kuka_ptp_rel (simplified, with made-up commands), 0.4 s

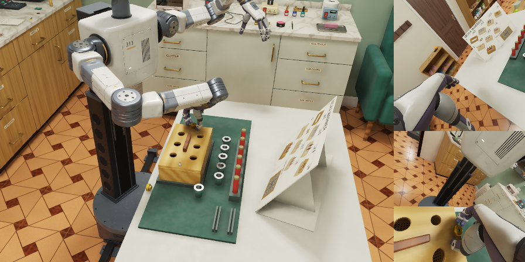R joints 82 18 -89 86 119 -94 -99, 430 -18 964, 0 0 -100, -98 21 0, 38, tips 15 20 124, 24 74 125, 6 74 125, -10 40 66, -22 39 59. L joints -2 82 43 122 87 -96 26, 403 424 1193, 0 0 -100, -100 0 0, 96, tips 15 12 123, 21 -106 124, 4 -106 125, -13 -107 122, -28 -104 102. Torso joints 718. Base. Camera 1189 -981 1810, -50 64 -58, 78 62 2

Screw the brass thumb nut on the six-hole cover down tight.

R: PTP_REL {A1 -0.01, A2 0.10, A3 0.01, A4 0.07, A5 0.00, A6 0.01, A7 -0.05}
R: GRIP(16.1)
R: SET_thumb({thumb_x 0.0, thumb_y 12.0, thumb_z 0.0})
R: SET_index({index_x -1.0, index_y -11.8, index_z 0.0})
R: SET_middle({middle_x 0.1, middle_y -11.7, middle_z 0.0})
L: PTP_REL {A1 0.00, A2 0.13, A3 -0.04, A4 0.07, A5 0.06, A6 0.06, A7 0.15}
